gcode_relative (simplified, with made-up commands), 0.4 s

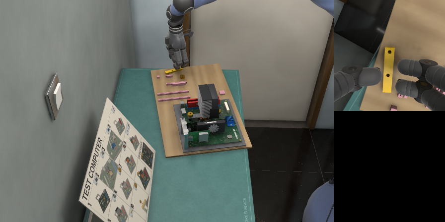R 951 -321 849, 0 -1 -100, -48 88 -1, 18, tips 0 -21 158, 15 20 160, -15 19 160. Base. Camera 830 1218 1939, 8 -74 -67, -100 -9 -3

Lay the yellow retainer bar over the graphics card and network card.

G91 G1 X-0.1 Y-0.4 Z-28.4 A0.8 B0.0 C0.0 S18.1
